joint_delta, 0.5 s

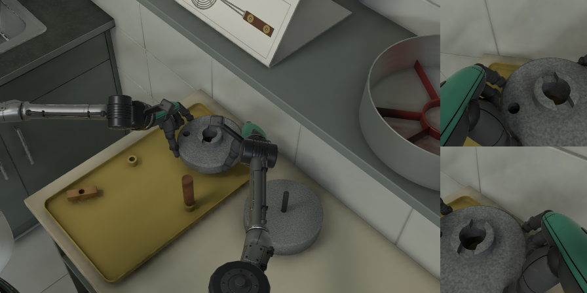R joints 93 31 -92 63 98 -38 28, 699 -74 63, -7 48 -87, 99 15 0, 64, tips 5 -4 124, 10 105 123, 7 45 63, -10 43 56, -22 42 51. L joints 88 31 -86 84 46 -55 96, 672 40 58, 16 -46 -87, -93 -36 1, 61, tips 2 2 123, 10 -102 124, 7 -45 63, -10 -43 56, -22 -42 51. Torso joints 218. Base. Camera 5 -545 1100, 51 37 -77, 58 -81 -1

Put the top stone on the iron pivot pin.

R516530508549502484508485t510518503i505475505m500500500r500500500l501499500 L516477513506516495483485t513483504i505522504m500500500r500500500l500500500 B500500500
